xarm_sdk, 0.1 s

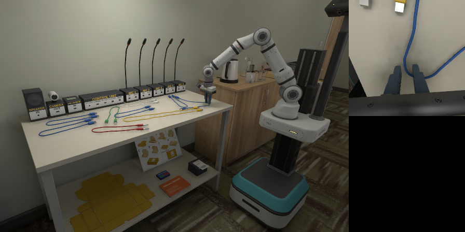R 354 -420 832, -14 0 -99, -1 -100 0, 20. Base. Camera 1458 497 1301, -60 -70 -38, -77 64 3
arm.set_servo_cartesian([353.7, -419.9, 831.7, 179.8, 8.0, -0.4])
arm.set_gripper_position(151)
base.move(0.0, 0.0, 0.0)

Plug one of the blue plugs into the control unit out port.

arm.set_servo_cartesian([357.3, -419.0, 860.5, 179.7, 8.0, -0.4])
